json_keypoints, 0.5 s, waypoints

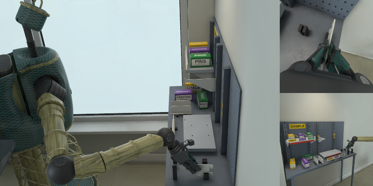R 597 -781 824, 50 -29 -82, -50 -87 1, 3. Base. Camera -29 -1779 1898, 32 82 -48, 91 -40 -9
{"arm": {"points": [537.6, -745.9, 922.1, 602.7, -770.9, 823.8, 591.4, -790.6, 824.0]}, "base": [0.0, 0.0, 0.000]}

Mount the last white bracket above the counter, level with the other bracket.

{"arm": {"points": [547.6, -737.5, 981.0, 612.1, -763.5, 882.7, 602.2, -780.8, 882.8]}}
